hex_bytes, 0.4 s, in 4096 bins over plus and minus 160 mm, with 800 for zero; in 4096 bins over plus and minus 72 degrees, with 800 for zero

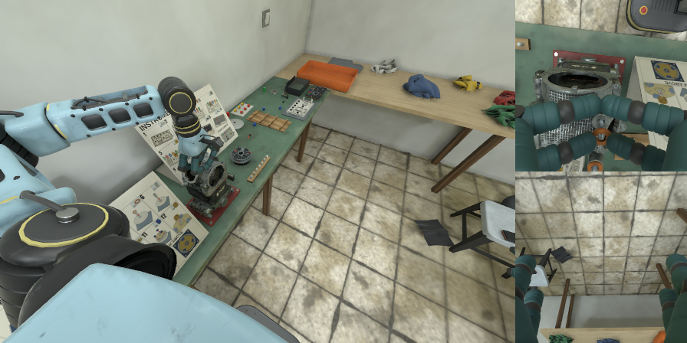R 482 328 57, 17 94 29, -85 0 52, 112, tips 19 -66 131, 19 66 131, -19 66 131, -19 -66 131. L -161 422 384, 6 100 -2, -43 0 -91, 0, tips 19 7 108, 19 -7 108, -19 -11 109, -19 12 109. Base. Head 31 49. Camera 1466, 0 75 66, 100 0 0

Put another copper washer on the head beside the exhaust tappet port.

8008008008008008000008008008008008008008008008008008008007E87F586D800800800FFF800800800800800800800800800800800800800800800800800
